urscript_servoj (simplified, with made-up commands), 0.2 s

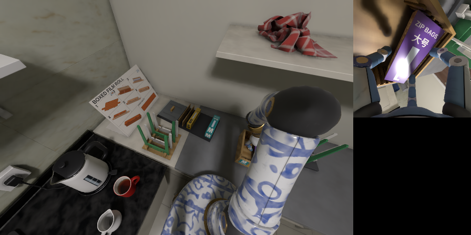R joints -15 26 -18 121 -42 41 124, 445 -141 899, 0 -55 -84, -2 -84 55, 88, tips 0 -57 147, 43 25 146, -43 25 146. Torso joints 508. Base. Camera 10 181 1526, 57 25 -78, 40 -92 0
servoj([-0.2533, 0.4518, -0.3057, 2.1196, -0.7273, 0.7107, 2.1620])
rq_move(98)
set_thumb([0.000, -0.057, 0.147])
set_index([0.043, 0.025, 0.146])
set_middle([-0.043, 0.025, 0.146])
set_torso([0.508])
set_base([0.000, 0.000, 0.0000])

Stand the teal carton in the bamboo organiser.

servoj([-0.2518, 0.4325, -0.3035, 2.1163, -0.7197, 0.7293, 2.1451])
rq_move(100)
set_thumb([0.000, -0.053, 0.147])
set_middle([-0.044, 0.025, 0.146])
